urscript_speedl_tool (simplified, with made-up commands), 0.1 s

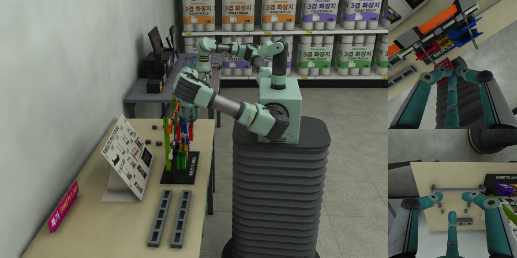R 30 738 2084, -5 100 -4, -58 -6 -82, 44, tips 0 -30 147, 26 15 147, -26 15 146. L -38 757 1670, 2 98 22, 10 -22 97, 6, tips 0 16 147, 8 -4 147, -7 -4 147. Base. Camera 1052, -1 44 90, 100 3 0

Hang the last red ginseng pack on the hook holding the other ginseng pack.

right: speedl(in_tool([0.000, 0.000, 0.000, 0.00, 0.00, 0.00]), a=5)
right: rq_move(176)
right: set_thumb([0.000, 0.000, 0.000])
right: set_index([0.000, 0.000, 0.000])
right: set_middle([0.000, 0.000, 0.000])
left: speedl(in_tool([0.028, -0.001, 0.003, 0.00, 0.00, 0.00]), a=5)
left: rq_move(255)
left: set_thumb([0.000, 0.000, 0.000])
left: set_index([0.000, 0.000, 0.000])
left: set_middle([0.000, 0.000, 0.000])
set_base([0.000, 0.000, 0.00])
